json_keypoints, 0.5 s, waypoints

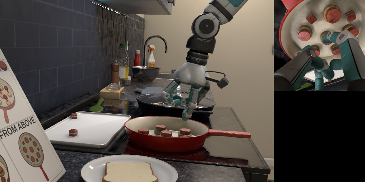R 570 31 86, 18 1 -98, 98 2 18, 39, tips 0 28 100, 21 -7 146, 16 22 108, -16 22 108, -21 -7 147. Base. Camera 562 963 282, 15 -98 -15, -99 -16 4
{"arm": {"points": [548.3, 30.6, 203.6, 541.2, 30.8, 80.2, 599.3, 31.7, 91.0], "thumb": [0.0, 28.1, 100.3], "index": [20.7, -7.3, 146.1], "middle": [16.1, 22.0, 108.1], "ring": [-16.0, 22.0, 108.1], "little": [-21.2, -6.9, 146.6]}, "base": [0.0, 0.0, 0.000]}

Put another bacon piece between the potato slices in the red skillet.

{"arm": {"points": [683.1, -56.6, 197.5, 710.8, -52.4, 77.1, 763.0, -45.3, 103.8], "index": [20.6, -7.2, 146.1], "little": [-21.3, -6.9, 146.6]}}
